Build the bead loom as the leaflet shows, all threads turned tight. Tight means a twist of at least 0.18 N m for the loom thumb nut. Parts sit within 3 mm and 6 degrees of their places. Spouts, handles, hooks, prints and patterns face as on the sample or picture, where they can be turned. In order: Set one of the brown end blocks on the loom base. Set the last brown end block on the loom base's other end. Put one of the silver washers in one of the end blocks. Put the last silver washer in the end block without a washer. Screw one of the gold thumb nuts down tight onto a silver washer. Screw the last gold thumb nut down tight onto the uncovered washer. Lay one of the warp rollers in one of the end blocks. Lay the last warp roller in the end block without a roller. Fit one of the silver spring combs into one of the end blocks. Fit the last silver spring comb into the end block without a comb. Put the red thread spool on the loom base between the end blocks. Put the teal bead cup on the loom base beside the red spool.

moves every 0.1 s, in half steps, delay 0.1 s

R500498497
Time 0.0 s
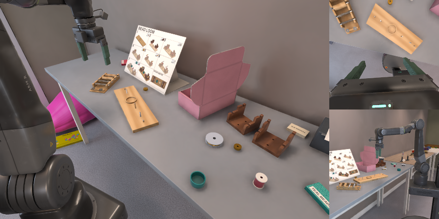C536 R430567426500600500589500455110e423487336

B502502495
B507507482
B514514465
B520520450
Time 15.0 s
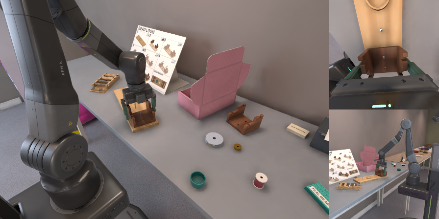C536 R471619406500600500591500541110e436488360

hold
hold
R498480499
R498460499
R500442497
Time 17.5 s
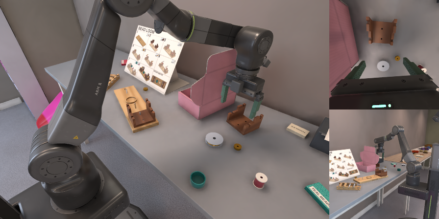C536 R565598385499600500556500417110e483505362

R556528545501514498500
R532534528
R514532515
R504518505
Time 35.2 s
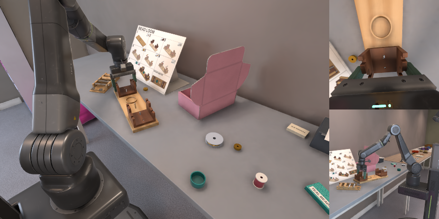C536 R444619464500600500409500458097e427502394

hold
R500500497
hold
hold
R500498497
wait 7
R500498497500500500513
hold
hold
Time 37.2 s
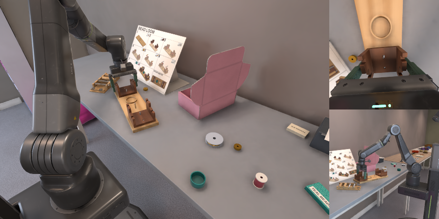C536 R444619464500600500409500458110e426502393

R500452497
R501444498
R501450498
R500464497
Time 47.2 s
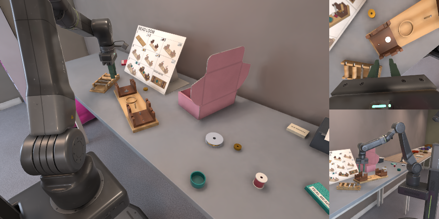C536 R429602466500600500499500400028e421497385

R380522537502530501500
R386528536502528501500
R405536530502520501500
R428542522502512501500
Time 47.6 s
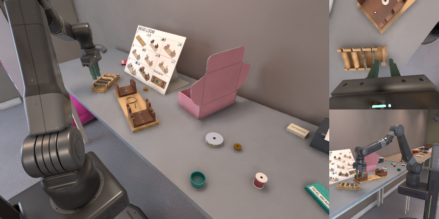C536 R403607474501600500477500403028e410503393

R457540511
R479534505
R494520501
hold
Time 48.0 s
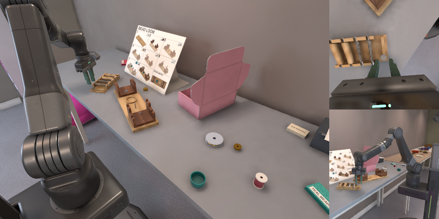C536 R394616477500600500474500404028e403508398

hold
R501498498
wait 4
R500518500
R502536501
R502542501
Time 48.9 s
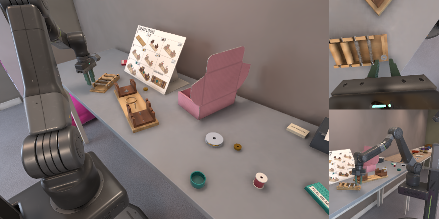C536 R394618477500600501474501403028e403509399

R501536498
R501520498
R501504498
hold
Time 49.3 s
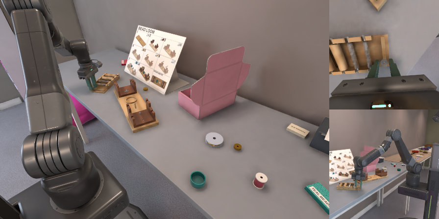C536 R395625478500600500474500403028e402512403

hold
R500498500500500500489
hold
R500498497
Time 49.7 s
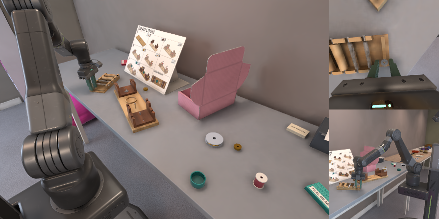C536 R395625478500600500474500403028e402512403

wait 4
R501498498500500500496
hold
hold
R501480498
R503460495
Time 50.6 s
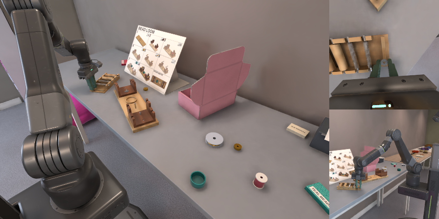C536 R395625478500600500474500403020e402512403

R515446476500498500500
R529444452500496500500
R548450426500494500500
R563462405500492500500
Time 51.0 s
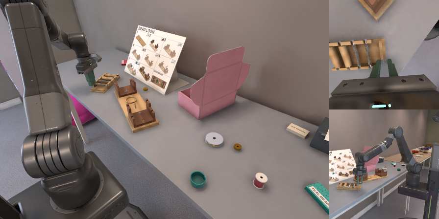C536 R398615473500600500475500403020e405505395

R570472395500492500500
R575478394498492499500
R580482398498490499500
R584482403498488499500
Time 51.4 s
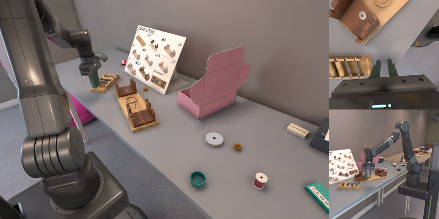C536 R413609451500600501481501402020e414493377

R591482407498488499500
R596482414498490499500
R603482421500490500500
R608484427500490500500
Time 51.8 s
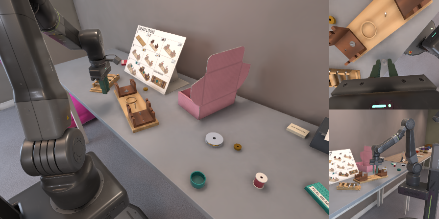C536 R432605431500600501490500401020e423487360

R612486432498490499500
R613490438497490498500
R603502445500492497500
R587518454500494497500
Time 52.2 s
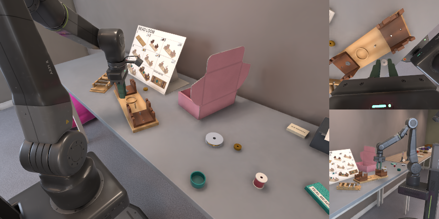C536 R456602416499600500497500400020e428485350

R558538470
R529554486498498499500
R511554495
R503542500
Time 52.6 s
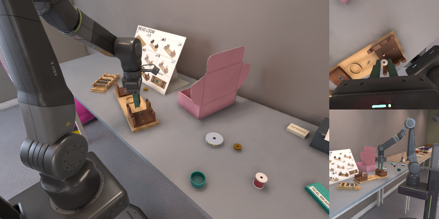C536 R469610409500600500500500400020e432486354

R500522500
R500506500
hold
hold
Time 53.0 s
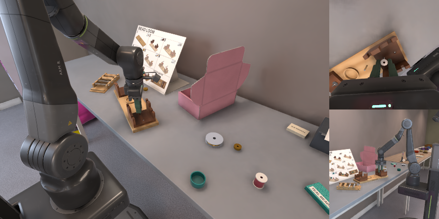C536 R469615409500600500501500400020e434487359

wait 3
R500502500
R500506500
R500510500
R502510501
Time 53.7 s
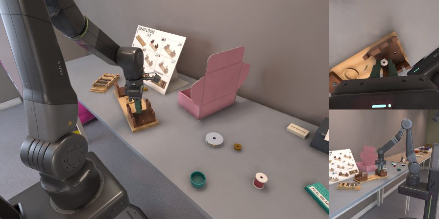C536 R469616409500600500500500400020e434487360

R502510501
R501510498
R500510497
R498510499
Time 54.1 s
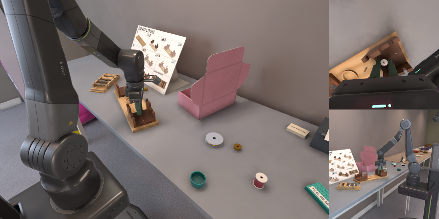C536 R470619409500600500501500400020e436488362

R500510500
R501512498
R500508497
hold
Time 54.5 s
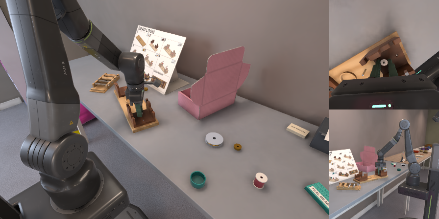C536 R470621409500600500500500400020e436489364

R498500499
R500500500
hold
R500500500500500500510
R501500498500500500508
hold
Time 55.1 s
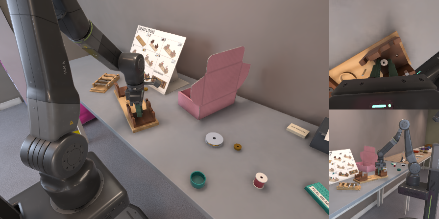C536 R470621409500600500501500400020e436489365

hold
hold
R498500499
hold
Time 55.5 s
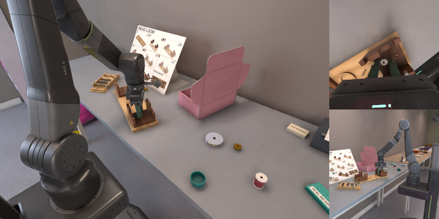C536 R470621409500600500501500400028e436489364

hold
hold
hold
R500482500500500500510
R500460500
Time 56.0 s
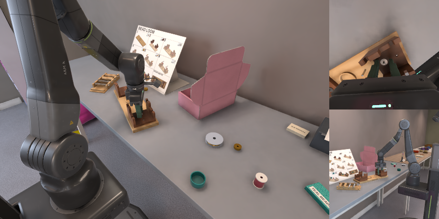C536 R470621409500600500500500400028e436489364

R500440497
R502428497500498500500
R510432490500492500500
R525444479500482500500
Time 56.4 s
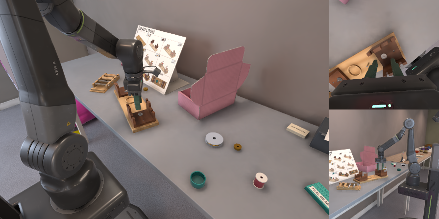C536 R470608409500600500502500400038e433486354

R550464457500468500500
R573482439500456500500
R588498428500446500500
R594508422500436500500
